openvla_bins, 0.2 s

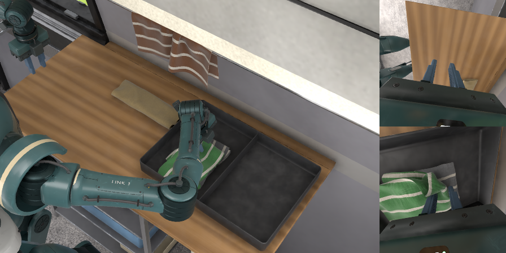R 42 50 1565, 17 43 89, 59 -77 26, 28. L -474 -187 1610, 0 63 78, 67 -58 46, 30. Base. Camera 1290, 0 -63 -78

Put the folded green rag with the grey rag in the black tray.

130 126 130 129 129 127 66 128 128 128 128 128 128 70 128 128 128
